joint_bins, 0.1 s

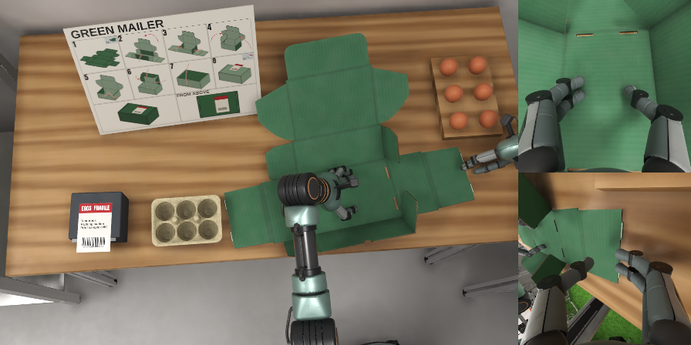R joints 49 23 53 51 -109 85, 615 -311 51, 0 57 -82, 3 -82 -57, 30, tips 0 -24 146, 12 23 147, -12 23 146. L joints 40 -12 66 28 -97 8, 615 -7 23, 5 -61 -79, -99 5 -10, 56, tips 0 37 145, 12 -36 147, -12 -36 146. Torso joints 620. Base. Camera 330 277 1322, 28 -6 -96, -20 -98 0

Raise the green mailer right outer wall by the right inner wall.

127 127 126 127 131 127 60 128 128 128 128 128 128 128 128 128 128 128 128 128 128 128 119 128 128 128 128 128 128 128 128 128 128 128 128 128
